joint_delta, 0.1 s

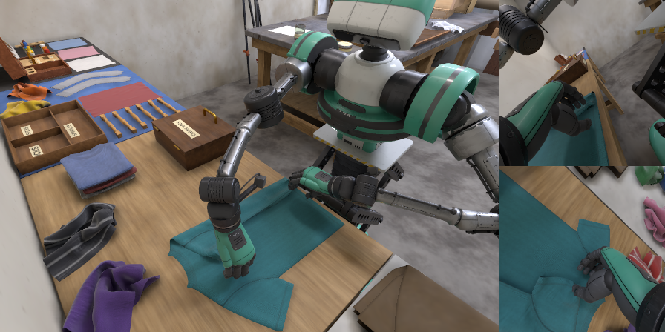R joints 88 -11 -74 27 78 -82 -53, 595 46 42, -2 -43 -90, 2 90 -43, 31, tips 15 24 124, 21 70 125, 4 70 125, -12 70 122, -28 72 109. L joints 26 60 -46 136 90 -41 -43, 288 8 43, -1 -43 -90, -4 90 -43, 30, tips 14 -24 125, 21 -70 125, 4 -70 126, -12 -70 122, -27 -72 109. Torso joints 225. Base. Camera 827 369 641, -51 -59 -63, -75 66 0

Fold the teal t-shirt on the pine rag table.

R489603484672547518573502t500500500i500501500m500501500r500501500l500501500 L514543518533473492578502t501502500i500499500m500499500r500499500l500499500 T501
